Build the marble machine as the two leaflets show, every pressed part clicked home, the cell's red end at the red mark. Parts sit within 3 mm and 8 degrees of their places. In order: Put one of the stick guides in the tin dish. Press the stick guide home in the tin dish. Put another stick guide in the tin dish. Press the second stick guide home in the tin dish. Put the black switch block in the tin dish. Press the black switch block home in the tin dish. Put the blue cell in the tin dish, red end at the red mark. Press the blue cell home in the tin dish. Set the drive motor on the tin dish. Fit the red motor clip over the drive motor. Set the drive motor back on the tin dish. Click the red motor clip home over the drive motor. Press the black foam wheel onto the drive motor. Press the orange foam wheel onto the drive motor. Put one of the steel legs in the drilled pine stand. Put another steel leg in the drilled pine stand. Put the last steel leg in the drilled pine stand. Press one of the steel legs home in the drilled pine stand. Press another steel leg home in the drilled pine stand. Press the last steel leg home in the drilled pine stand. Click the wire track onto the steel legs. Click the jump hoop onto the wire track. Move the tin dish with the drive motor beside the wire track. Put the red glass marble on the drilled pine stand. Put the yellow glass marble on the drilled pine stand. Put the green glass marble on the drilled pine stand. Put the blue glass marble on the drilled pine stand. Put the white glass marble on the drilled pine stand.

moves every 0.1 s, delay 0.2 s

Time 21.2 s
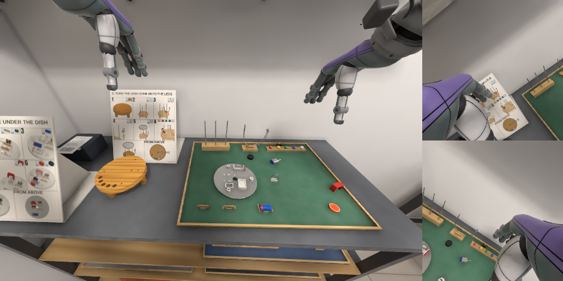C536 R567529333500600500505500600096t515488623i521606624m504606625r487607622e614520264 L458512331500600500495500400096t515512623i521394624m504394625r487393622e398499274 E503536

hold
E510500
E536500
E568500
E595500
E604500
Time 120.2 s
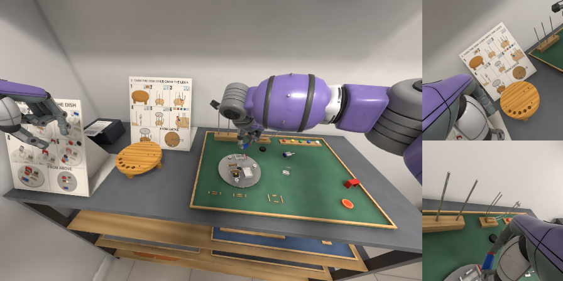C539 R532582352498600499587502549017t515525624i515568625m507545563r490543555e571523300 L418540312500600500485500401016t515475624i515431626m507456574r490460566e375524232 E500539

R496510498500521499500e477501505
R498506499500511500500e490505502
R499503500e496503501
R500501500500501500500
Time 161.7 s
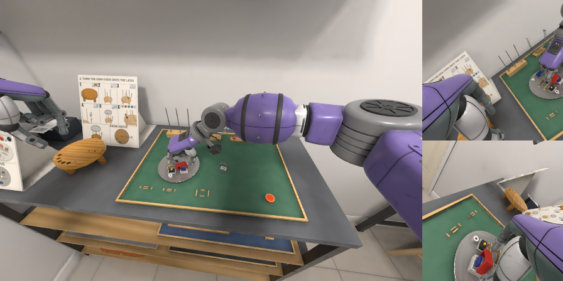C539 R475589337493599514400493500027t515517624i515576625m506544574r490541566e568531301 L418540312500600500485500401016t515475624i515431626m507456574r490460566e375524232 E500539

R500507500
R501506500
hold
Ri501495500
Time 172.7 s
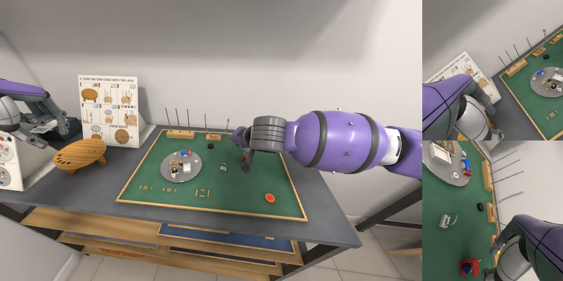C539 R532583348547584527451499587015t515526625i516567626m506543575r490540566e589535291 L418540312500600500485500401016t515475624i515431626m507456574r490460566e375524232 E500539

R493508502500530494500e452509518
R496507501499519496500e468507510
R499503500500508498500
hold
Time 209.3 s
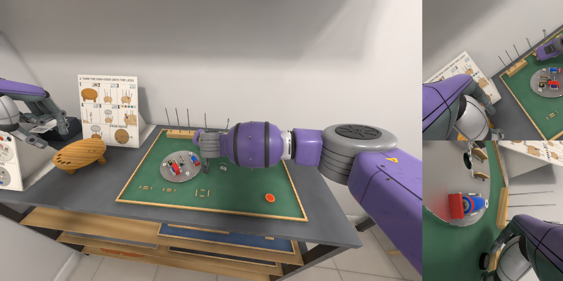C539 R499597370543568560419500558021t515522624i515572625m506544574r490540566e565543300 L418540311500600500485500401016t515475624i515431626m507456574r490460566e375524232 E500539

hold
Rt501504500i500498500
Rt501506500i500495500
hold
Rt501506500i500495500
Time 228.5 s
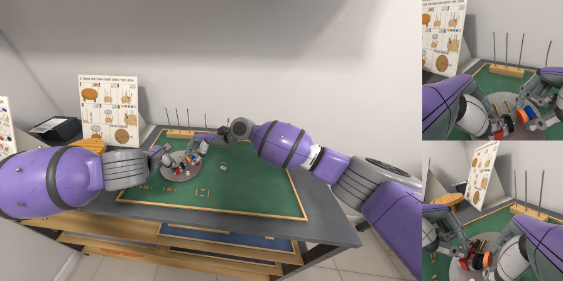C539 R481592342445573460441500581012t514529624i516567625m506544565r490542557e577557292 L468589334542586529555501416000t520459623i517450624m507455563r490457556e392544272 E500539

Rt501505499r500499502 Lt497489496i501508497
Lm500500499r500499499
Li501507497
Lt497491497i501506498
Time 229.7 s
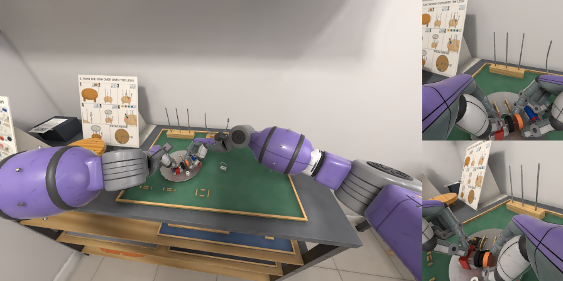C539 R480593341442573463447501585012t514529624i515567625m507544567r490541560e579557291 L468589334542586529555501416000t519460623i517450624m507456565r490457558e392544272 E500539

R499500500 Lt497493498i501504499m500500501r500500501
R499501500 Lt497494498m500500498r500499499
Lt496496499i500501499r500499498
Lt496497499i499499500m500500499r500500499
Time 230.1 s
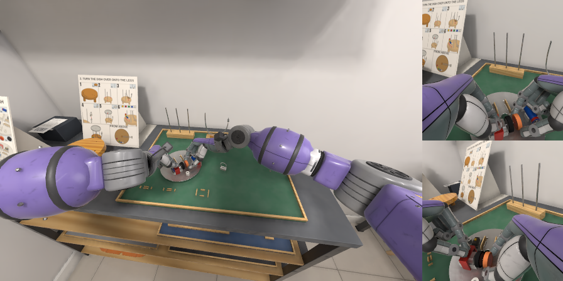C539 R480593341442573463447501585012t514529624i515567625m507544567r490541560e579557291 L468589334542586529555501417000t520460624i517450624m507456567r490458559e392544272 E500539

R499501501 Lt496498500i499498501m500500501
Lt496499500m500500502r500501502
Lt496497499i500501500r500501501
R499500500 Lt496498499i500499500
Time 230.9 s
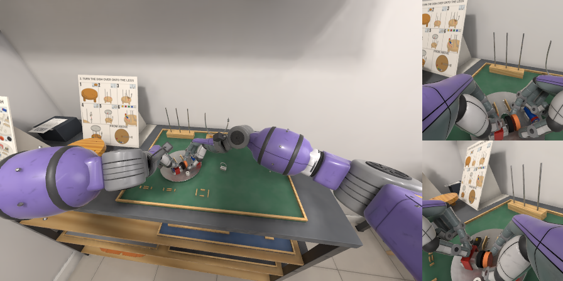C539 R479593340442573463447501585012t515529624i515567625m507544567r490541560e579557291 L468589334542586529555501416000t519459623i517449624m507456568r490459560e392544272 E500539

R499501501t500508498i501492498 Lt497487496i501510496m500500499r500500499
R497501500t501510498i501491498m500500498r500501498 Lm500500497r500500497
R495501499m500500497 Lt497489496i501507497
R494501498t501511498i501490498r500501497 Lt497493497i501505498m500500497r500499497
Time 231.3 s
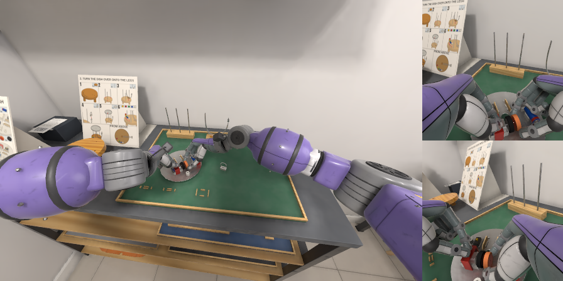C539 R479593340442573463447501585012t513529624i515567625m507544567r490541560e579557291 L468589334542586529555501416000t519459624i517450624m507456568r490459560e392544272 E500539

R494502497t502512497i502488497m500501498r500501498 Lt497495498i501503499m500500497
R494502496t502514496i502486496m500501498r500501498 Lt496497499i500501500m500499498
R494502496t503515495i503484495 Lm500499500
R494502496t504517495i503482495 Lt496495498i500502499m500500501
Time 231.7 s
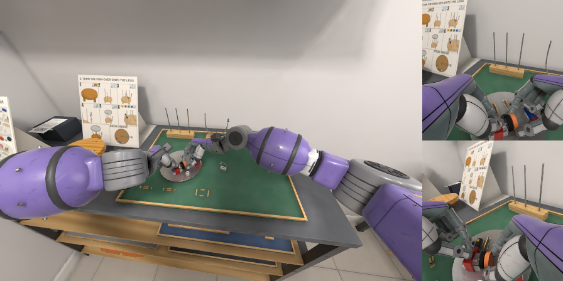C539 R478593340442573464448501585011t513530625i515567625m507545564r490543557e578557292 L468589334542586529555501417000t519459623i517450624m507456564r490458557e392544272 E500539

Rt504519494i503481494
Rt505519494 Lt496495499
Lt497493498i501504499
Lt498487496i502510497m500500499
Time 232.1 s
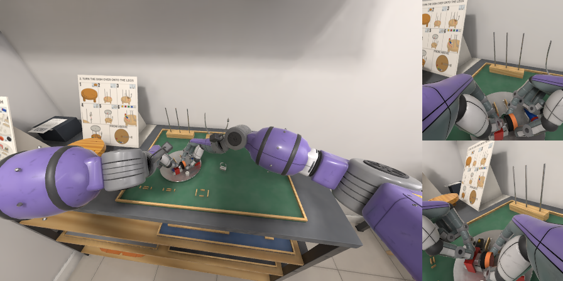C539 R477593340442573464448501585010t512531624i515566625m507545563r490543556e578557292 L468589334542586529555501417000t520459623i517450624m507456565r490458557e392544272 E500539

Li502510496
R498503498 Lt497489496i501508497m500499498r500499499
R500503500499499501500 Lt496493497i500504498
R501503502 Lt496495498i500502499
R501502503t505517495i503482495 Lt496497499i499500500m500501501r500501501
R501502503t502509498i501491498 Lt496498499m500501503r500501502
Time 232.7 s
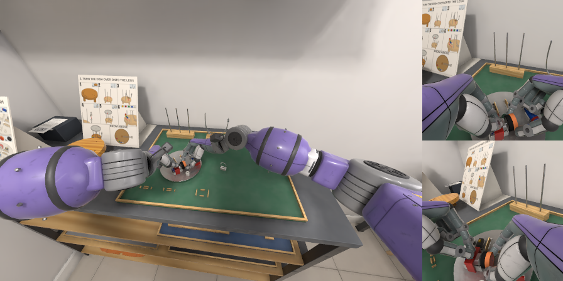C539 R478593340442573464447500585011t513530624i515566625m507545563r490543556e578557292 L468589334542586529555501416000t520459623i517450624m507455563r490457556e392544272 E500539

Rt499500500i500501500 Lt496495498i500503499m500501502
Rt499499500
Rt499499500i500502500 Lt497493498i501504499m500500499r500500499
Rt499498500i500502500 Lt497490497i501507498m500499498
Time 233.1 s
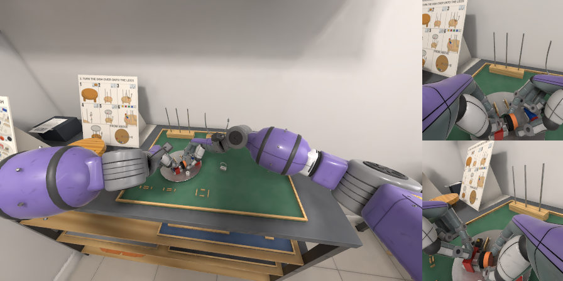C539 R478593340442573464447501585013t513529625i515568625m507545563r490543556e578558292 L468589334542586529555501416000t519460623i517450624m507456565r490458558e392544272 E500539

Rt499497500i500503500 Lt497489496i501508497r500499498
Rt501494500i500504500m500499505r500499502 Lt497490497i501506497
Rt502495500m500498507r500498508 Lt497493498i501503499
Ri500503500m500498508r500498507 Lt496495499i500501500
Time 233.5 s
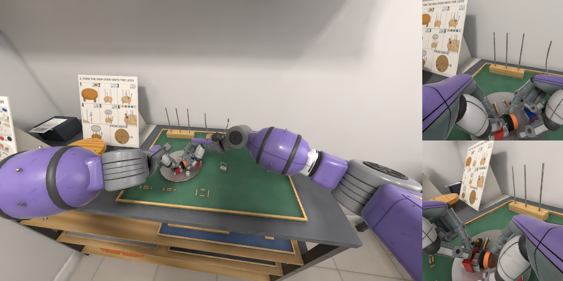C539 R478593340442573463447501585018t512525625i515571625m507545564r490543556e578558292 L468589334542586529555501416000t519460623i517450624m507455563r490457556e392544272 E500539

Ri500503500m500500506r500499507 Lt496497499i500501500m500501501r500501501
R500501502t501500500m500500504r500499506 Lt496498499i500499500m500501502r500501502
R502500503r500500507 Lt496499499m500501503r500501503
R504496505i500502500r500501507 Lt496500500i499498501m500501504r500501504
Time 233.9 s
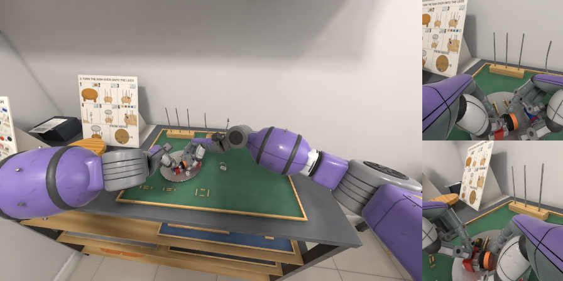C539 R478593340442573464447501585021t514522625i515573625m507543572r490540563e578558292 L468589334542586529555501417000t519459624i517450624m507455564r490457556e392544272 E500539

R506491506m499500501 Lt496498499i499500500
R506491505i499502500r500500501 Lt496493498i500504499
R502496502i499498500r500500497 Lt497489496i501507497m500499498r500500498
Ri500497500r500500496 Lm500500497
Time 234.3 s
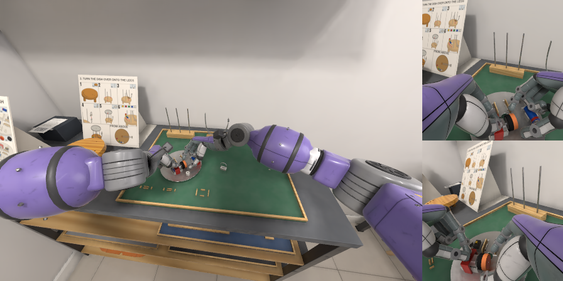C539 R480590342442573463447501585022t515522625i515574625m506543574r490541571e579556292 L468589334542586529555501416000t519460623i517450624m507457568r490458560e392544272 E500539

Lr500499497
Rr500500498 Lt497491497i501505498m500500497r500499498
R501484502e503488503 L500508499t497492497r500499498
R502458503e506475506 L500505499m500499498
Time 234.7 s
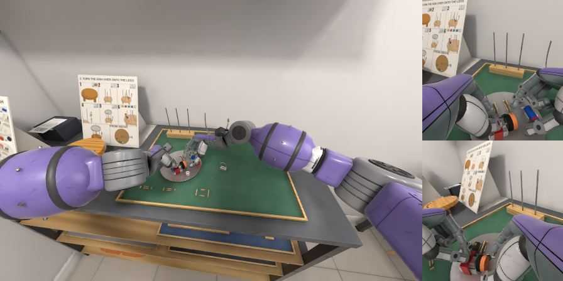C539 R480590342442573463447501585021t515522625i515572625m506543574r490541567e579556292 L468589334542586529555501416000t519459623i517450624m507456565r490458557e392544272 E500539

R503457503 L500498500
R501478501 L500490500e499491502
L500473501e498484503
L500456501t497503501i499496501m499501511r500503510e497479503
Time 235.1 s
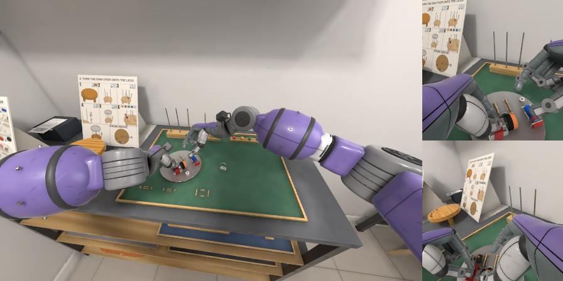C539 R481576342442573464447501585021t515522625i515572625m506543574r490541566e581548293 L468588334542587527555500417000t518459623i517448624m507455563r490457556e392543272 E500539

L500461500
L500481500
hold
Lm500500501
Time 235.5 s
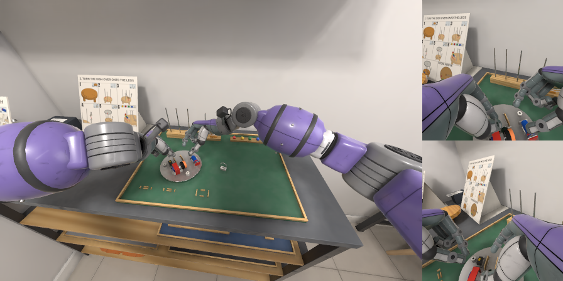C539 R481576342442573463447501585021t515522625i515572625m506543574r490541566e581549293 L468573334541587527555500417000t515461624i516445625m506457573r490460566e391536273 E500539

R500500500 L500500500
R500500499
L501500500
R500500499
hold
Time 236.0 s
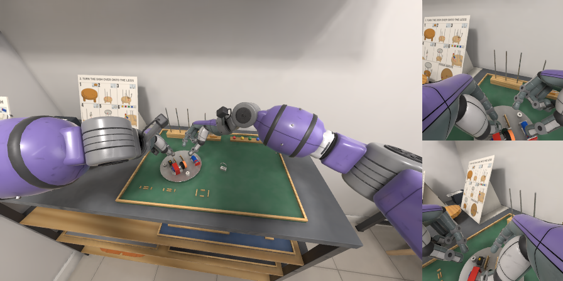C539 R481576342442573463447501585021t515522625i515572625m506543574r490541566e581549293 L468573334541587527555500417000t515462624i516445625m506457574r490460566e392536273 E500539

L500500500
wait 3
R501500499
hold
hold
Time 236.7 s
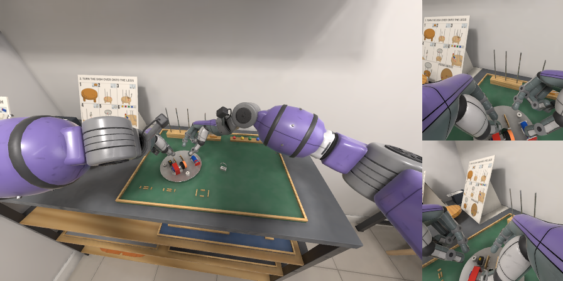C539 R481576342442573463447501585021t515522625i515572625m506543574r490541566e581549293 L468573334541587527555500417000t515462624i516445625m506457574r490460566e392536273 E500539

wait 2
B500503502
B501507504
B502512506
R498500500 B502516508
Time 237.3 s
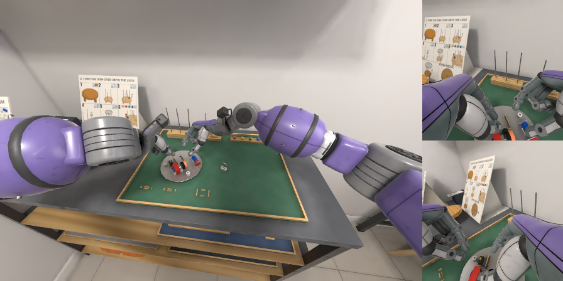C539 R481576342442573463447501585021t515522625i515572625m506543574r490541566e582549293 L468573334541587527555500417000t515462624i516445625m506457574r490460566e392536274 E500539

B502520510
L499500500 B503523512
B503527514
B504530515
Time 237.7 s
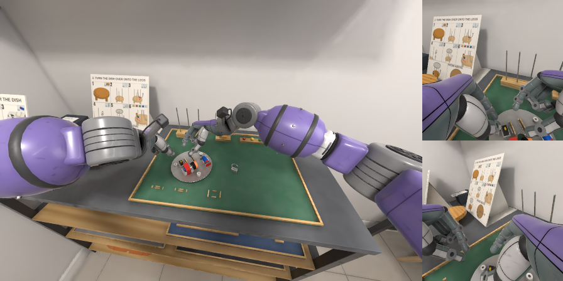C539 R481576342442573463447501585021t515522625i515572625m506543574r490541566e583549293 L468573334541587527555500417000t515462624i516445625m506457574r490460566e393536274 E500539

B504532516
B504534518
B504536519
B504537519
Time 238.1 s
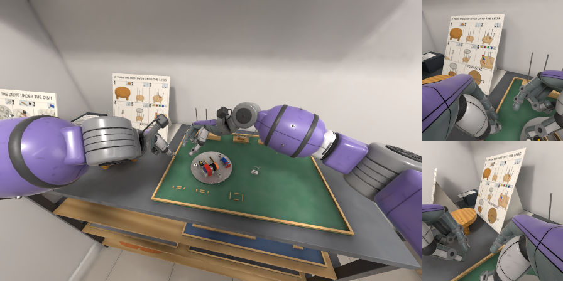C539 R481576342442573463447501585021t515522625i515572625m506543574r490541566e581549293 L468573334541587527555500417000t515462624i516445625m506457574r490460566e392536273 E500539

B504537519
B504538520
B504538519
B504537519
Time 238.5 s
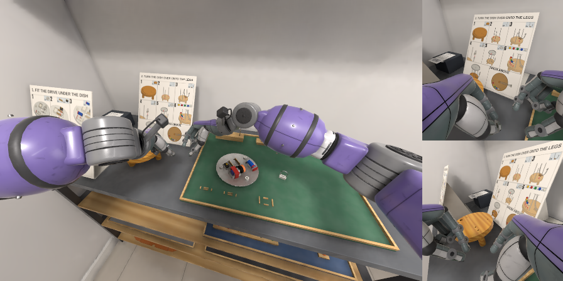C539 R481576342442573463447501585021t515522625i515572625m506543574r490541566e584548292 L468573334542587527555500417000t515462624i516445625m506457574r490460566e394536274 E500539

B505536519
B504534518
B504532516
B503530515
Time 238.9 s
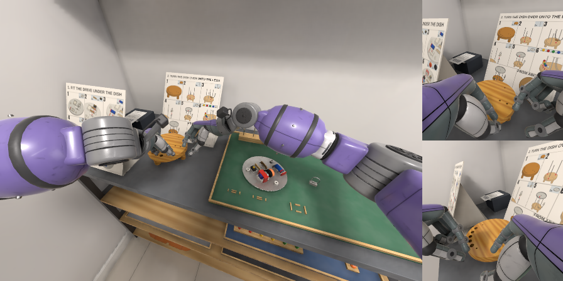C539 R481576342442573463447501585021t515522625i515572625m506543574r490541566e582548293 L468573334542587527555500416000t515462624i516445625m506457574r490460566e392536273 E500539

B503526514
B503523512
B503520510
B502516508
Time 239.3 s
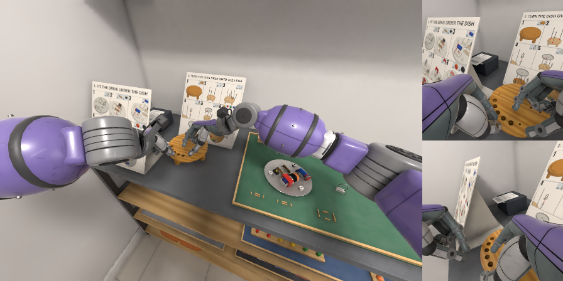C539 R481576342442573463447501585021t515522625i515572625m506543574r490541566e582549293 L468573334542587527555500416000t515462624i516445625m506457574r490460566e392536273 E500539

B501512506
B501507504
hold
hold
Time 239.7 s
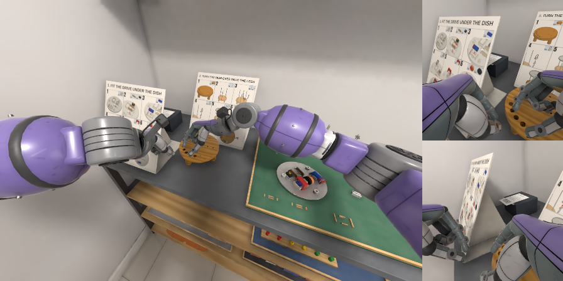C539 R481576342442573463447501585021t515522625i515572625m506543574r490541566e582549293 L468573334542587527555500416000t515462624i516445625m506457574r490460566e392536273 E500539

hold
hold
hold
hold
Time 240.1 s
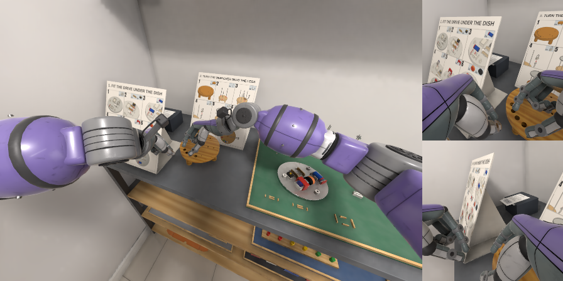C539 R481576342442573463447501585021t515522625i515572625m506543574r490541566e581549293 L468573334541587527555500417000t515462624i516445625m506457574r490460566e392536273 E500539

hold
R507486501500503499500t500502500i500499500
R516472502500506499500t500508500i500493500
R530468505499512498500t500505500i500489500
R543474507498518496500t500505500i500490500
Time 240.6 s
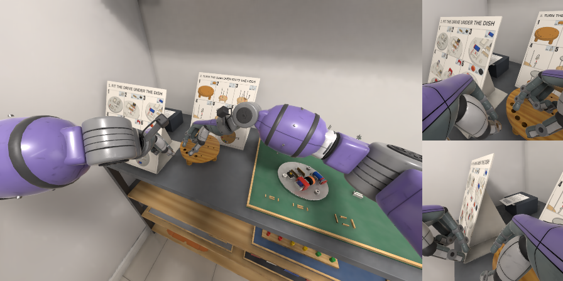C539 R484570342441573466451501587018t515525625i515571625m506543574r490541566e585545292 L468573334542587527555500416000t515462624i516445625m506457574r490460566e392536273 E500539

R554484508499522495500t500505500
R561494509499525495500e538484473
R565498510498527495500t500505499i500494499e536484471
R565498510498527494500t500501500i500499500
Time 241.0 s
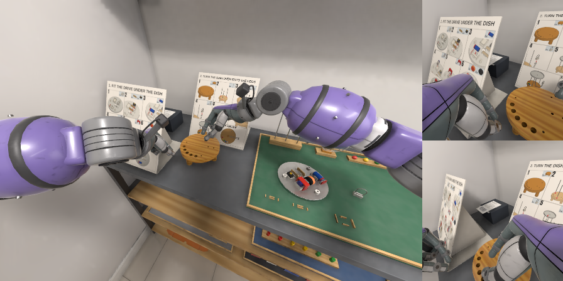C539 R503563346438576482477505597007t515531625i516561626m506543574r490541566e600537283 L468573334542587527555500416000t515462624i516445625m506457574r490460566e392536273 E500539

R566498511498528494500i500501500
R564497511498527494500
R564498511498527494500
R564498511498527494500e513492482
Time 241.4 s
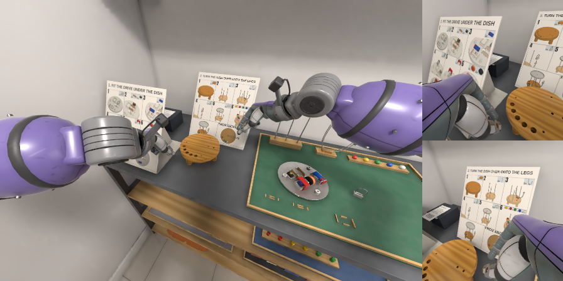C539 R536561352442581508524508597004t515532625i516560625m506543574r490541566e611533272 L468573334542587527555500416000t515462624i516445625m506457574r490460566e392536273 E500539

R565498511498528494500e508492488
R563498511498528493500e506494491
R565499512498528493500
R563499512498527494500
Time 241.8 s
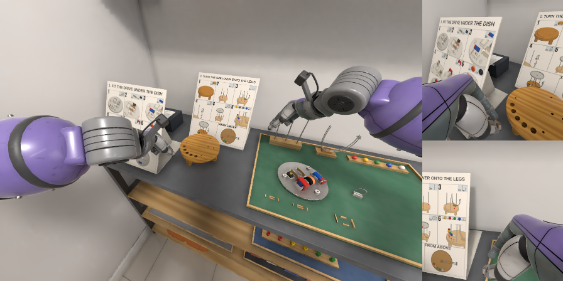C539 R565561357457586527562506578005t515532625i516560625m506543574r490541566e616530265 L468573334541587527555500417000t515462624i516445625m506457574r490460566e392536273 E500539

R559499511498526494500
R553499511498524495500
R537502509499517496500
R521507506499510497500e497498505
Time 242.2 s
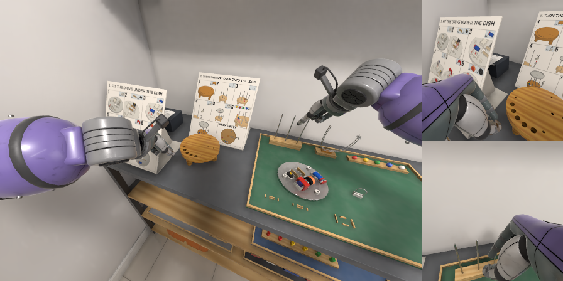C539 R589560362474589537585502553005t515532625i516560625m506543574r490541566e616530266 L468573334541587527555500417000t515462624i516445625m506457574r490460566e392536273 E500539

R507514505
R500518505
R498523504
R498522504
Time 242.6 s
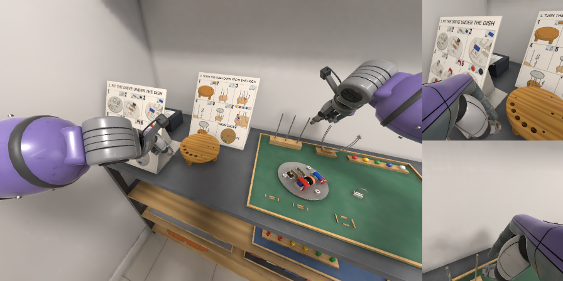C539 R597565365482590539591500541005t515532625i516560625m506543574r490541566e615530267 L468573334541587527555500417000t515462624i516445625m506457574r490460566e392536273 E500539

R498516502
R499510502
R499505501
hold
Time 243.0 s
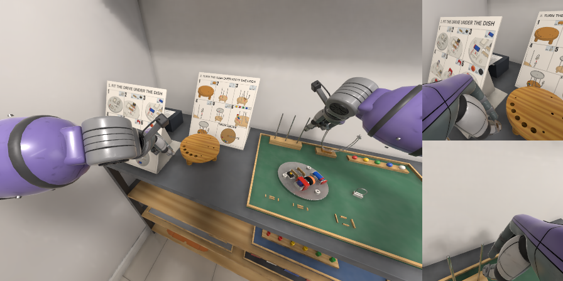C539 R596572366482591539591500541005t515532625i516560625m506543574r490541566e614533268 L468573334541587527555500417000t515462624i516445625m506457574r490460566e392536273 E500539

hold
hold
R500503502
R499508504
R498514506500501501500
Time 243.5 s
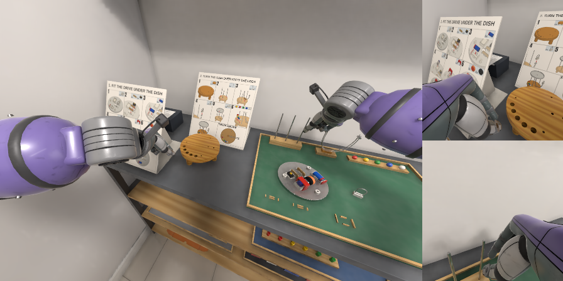C539 R596573366482590539591500541005t515532625i516560625m506543574r490541566e614534268 L468573334541587527555500417000t515462624i516445625m506457574r490460566e392536273 E500539

R498517507
R498515507499500501500
R498509505
R499505502
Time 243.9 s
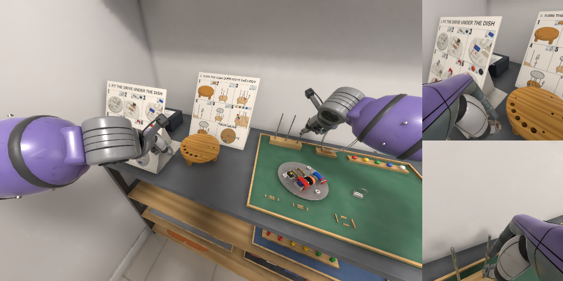C539 R596579369482590538591501541005t515532625i516560625m506543574r490541566e612536271 L468573334541587527555500417000t515462624i516445625m506457574r490460566e392536273 E500539

hold
hold
Rt500504500i500498500
Rt500506500i500496500
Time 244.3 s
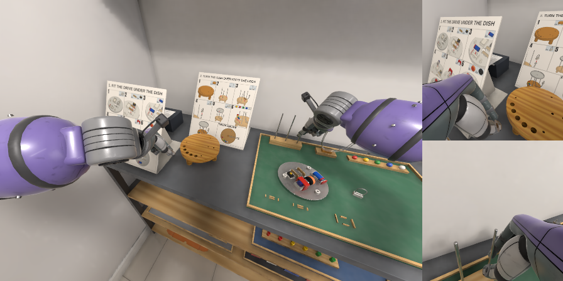C539 R595581370481591538591502541004t515533625i516560625m506543574r490541566e611537271 L468573334541587527555500417000t515462624i516445625m506457574r490460566e392536273 E500539

Rt500506500i500496500
Rt500506500i500495500
Rt500506499i501495500
Rt500503500i501495500
Rt500505498i500496498
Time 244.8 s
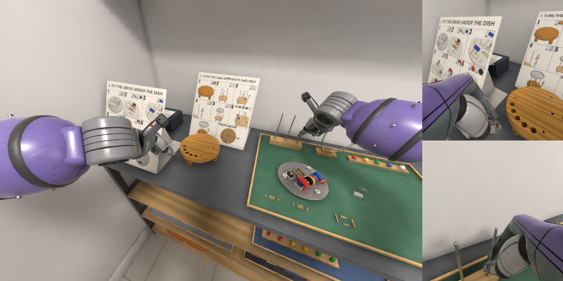C539 R595581370481591538591502541000t515539625i516556626m506543574r490541566e611537271 L468573334541587527555500417000t515462624i516445625m506457574r490460566e392536273 E500539

Rt501509497i501493497m501500497r500500497
hold
Rt501509497i501492497m500500497r500500497
Rm500500497r500500497
